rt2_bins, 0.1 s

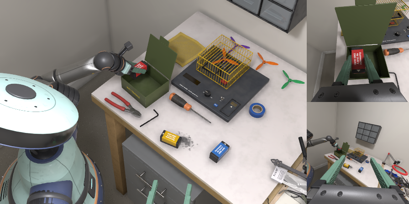R 379 -112 376, 26 96 -11, 96 -24 15, 80. L 298 548 115, 53 46 -71, 67 -75 2, 35. Camera 312 -649 1445, 2 61 -79, 100 -4 0

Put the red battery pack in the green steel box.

0 128 128 128 128 128 128 0 128 129 120 130 128 126 167
